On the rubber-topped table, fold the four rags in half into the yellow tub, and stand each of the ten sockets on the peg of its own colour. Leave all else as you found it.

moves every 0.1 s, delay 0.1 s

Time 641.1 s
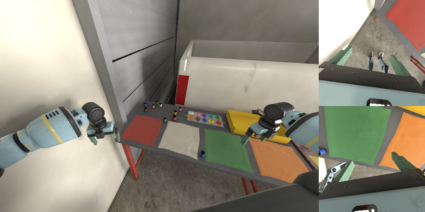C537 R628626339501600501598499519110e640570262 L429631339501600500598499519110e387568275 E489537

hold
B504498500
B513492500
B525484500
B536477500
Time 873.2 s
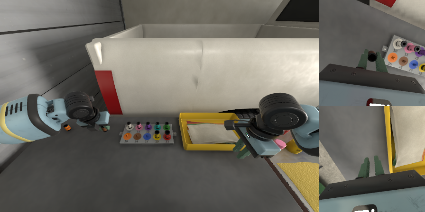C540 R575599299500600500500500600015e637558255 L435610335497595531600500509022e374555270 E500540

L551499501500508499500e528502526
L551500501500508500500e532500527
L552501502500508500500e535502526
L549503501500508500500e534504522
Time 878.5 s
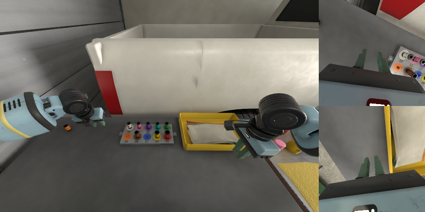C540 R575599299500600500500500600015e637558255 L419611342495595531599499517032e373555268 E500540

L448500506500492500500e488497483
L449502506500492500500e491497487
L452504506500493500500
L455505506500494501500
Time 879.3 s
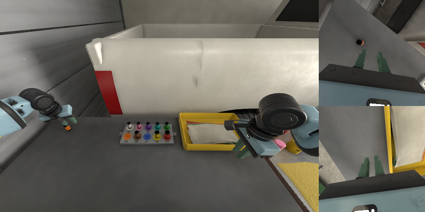C540 R575599299500600500500500600015e637558255 L377614347489595529593500536032e365554257 E500540

L472504504
L483503502500498500500
L493502501
hold
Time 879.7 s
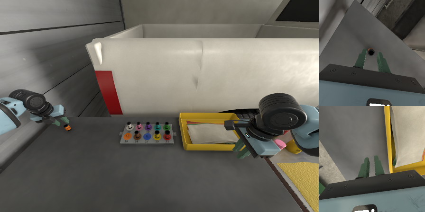C540 R575599299500600500500500600015e637558255 L366616349488595528591499541032e365555257 E500540

L500500500
hold
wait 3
L500501500500500500505
L500504501
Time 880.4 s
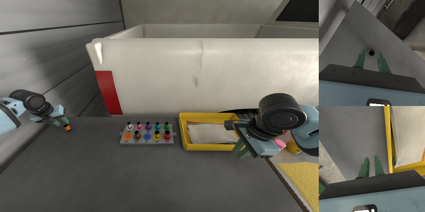C540 R575599299500600500500500600015e637558255 L366616349488595528591500541032e365555257 E500540

L501507501
L501510501
L500513501
L500515501e502502503
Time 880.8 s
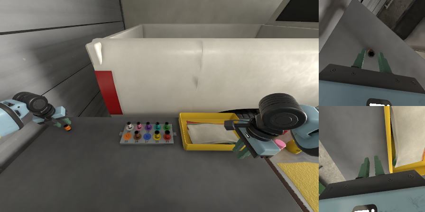C540 R575599299500600500500500600015e637558255 L366619349488595528591500541037e366556258 E500540

L500516500e501501501
L500515500
L500512500
L500507500
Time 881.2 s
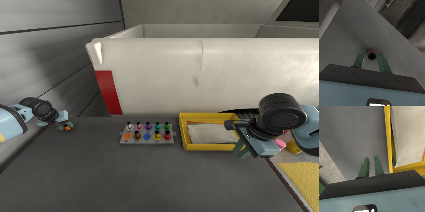C540 R575599299500600500500500600015e637558255 L366626349488595528591500541037e367557259 E500540

L500504500
hold
hold
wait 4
L500500500500500500492
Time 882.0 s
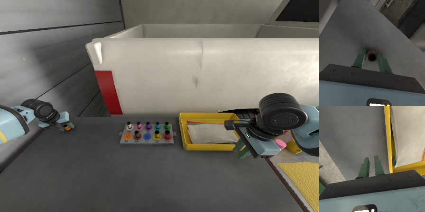C540 R575599299500600500500500600015e637558255 L366627349488595528591500541037e367558259 E500540

hold
L500500500500500500492
L500500500500500500492
L500500500500500500492
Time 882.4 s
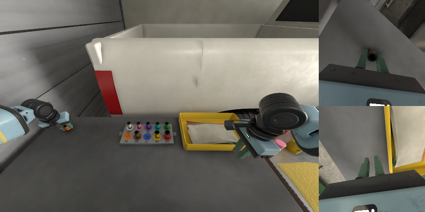C540 R575599299500600500500500600015e637558255 L366627349488595528591500541023e367558259 E500540

hold
hold
L500500500500500500492
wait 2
L500495500
L500490500
L500481500
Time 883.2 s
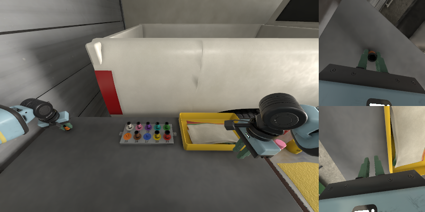C540 R575599299500600500500500600015e637558255 L366626349488595528591500541022e367558259 E500540

L501473500
L503469499
L508470498
L524479497500504500500
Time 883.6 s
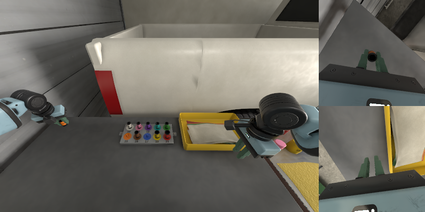C540 R575599299500600500500500600015e637558255 L367615349488595528591499541022e366555258 E500540

L540488495500507500500
L547495493500508501500e501497502
L549498493500507500500e502498503
L550500493500507500500e504500507
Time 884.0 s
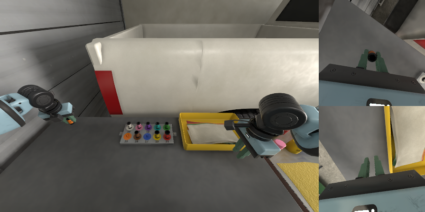C540 R575599299500600500500500600015e637558255 L384610347490595530595500532022e365553257 E500540

L550501492499508500500e506501510
L549500493500508500500
L550500493500507499500
L550501492500507500500
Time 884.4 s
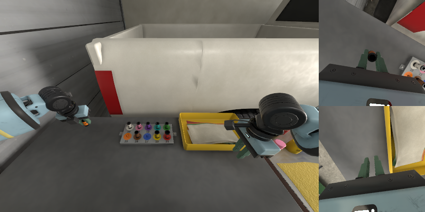C540 R575599299500600500500500600015e637558255 L406610343494595530598500521022e368553262 E500540

L549500493500508500500
L549500493500508500500e515501519
L550499493500508500500e517501520
L550499493500507500500e519502521
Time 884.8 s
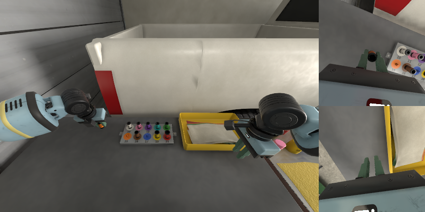C540 R575599299500600500500500600015e637558255 L428610340497595531600500509022e373555269 E500540

L549500493500507499500e522502522
L549501493500508499500e523503521
L547503493500508500500e525504521
L533510494500505500500
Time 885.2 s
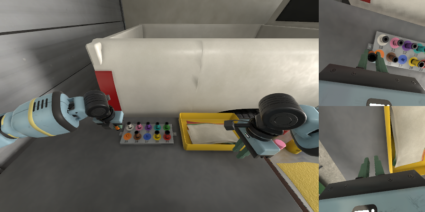C540 R575600299500600500500500600015e637558255 L450611337501595531600499497022e383556279 E500540

L516514497
L505513499
L501509500
L500504500
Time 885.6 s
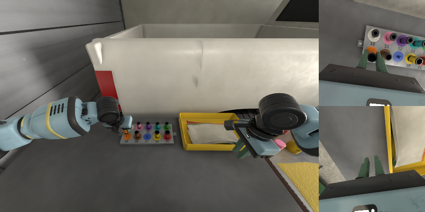C540 R575599299500600500500500600015e637558255 L457615336502595531600500495022e388559282 E500540

hold
L500500500
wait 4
L501502500
L501505499
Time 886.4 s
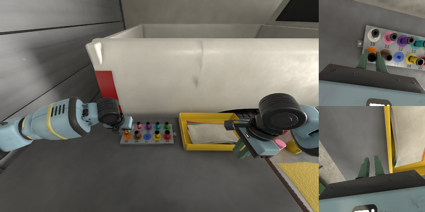C540 R575599299500600500500500600015e637558255 L457616336502595531600499495022e388560282 E500540

L501508499
L501509499
L500509500
L500508500
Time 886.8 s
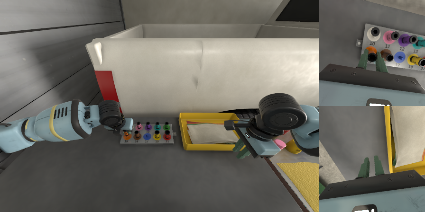C540 R575599299500600500500500600015e637558255 L458620335502595531600499494022e389562282 E500540

L500508500
L500507500
L500505500
L500503500
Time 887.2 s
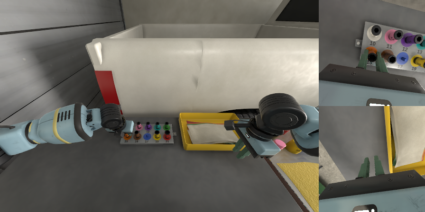C540 R575599299500600500500500600015e637558255 L457623335502595531600499495022e389563282 E500540

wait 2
L500500500
hold
L500500500500500500510
hold
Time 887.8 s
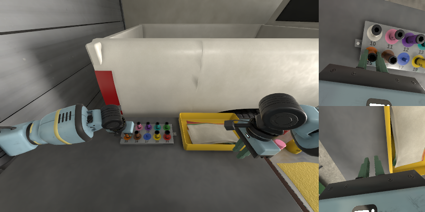C540 R575599299500600500500500600015e637558255 L457624335502595531600499495022e389564282 E500540

hold
hold
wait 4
L500497500
L500493500
